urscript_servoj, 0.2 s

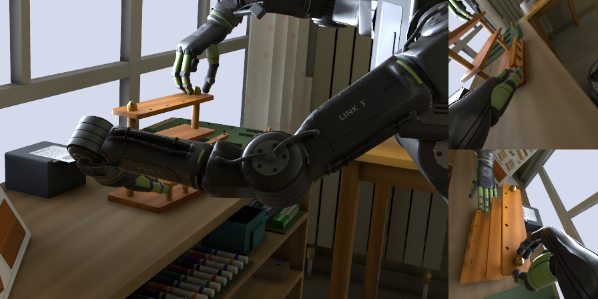R joints 83 78 -78 121 84 -59 13, 434 -274 197, -1 0 -100, 85 53 0, 26, tips 15 26 124, 24 68 125, 6 68 125, -10 40 66, -21 39 60. L joints 51 12 -39 54 82 -87 -83, 521 46 6, -4 -15 -99, 26 95 -16, 29, tips 56 -104 74, 27 -143 96, 4 -153 102, -18 -147 95, -40 -123 85. Torso joints 393. Base. Camera 372 1247 469, 0 -97 -26, -100 -1 6
servoj([1.4513, 1.3596, -1.3570, 2.1143, 1.4626, -1.0383, 0.2298]) # right
rq_move(185) # right
set_thumb([0.015, 0.026, 0.124]) # right
set_index([0.024, 0.068, 0.125]) # right
set_middle([0.006, 0.068, 0.125]) # right
set_ring([-0.010, 0.040, 0.066]) # right
set_little([-0.021, 0.039, 0.060]) # right
servoj([0.8877, 0.2080, -0.6888, 0.9366, 1.4333, -1.5136, -1.4508]) # left
rq_move(178) # left
set_thumb([0.056, -0.104, 0.074]) # left
set_index([0.027, -0.143, 0.096]) # left
set_middle([0.004, -0.153, 0.102]) # left
set_ring([-0.018, -0.147, 0.095]) # left
set_little([-0.040, -0.123, 0.085]) # left
set_torso([0.393])
set_base([0.000, 0.000, 0.0000])

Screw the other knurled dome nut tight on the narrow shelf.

servoj([1.4524, 1.3603, -1.3556, 2.1237, 1.4583, -1.0407, 0.2397]) # right
set_middle([0.007, 0.068, 0.125]) # right
servoj([0.8677, 0.1970, -0.6932, 0.9101, 1.4237, -1.4896, -1.4817]) # left
set_thumb([0.056, -0.104, 0.075]) # left
set_index([0.027, -0.143, 0.097]) # left
set_ring([-0.018, -0.146, 0.096]) # left
set_little([-0.040, -0.124, 0.084]) # left
set_base([0.000, 0.000, 0.0002])
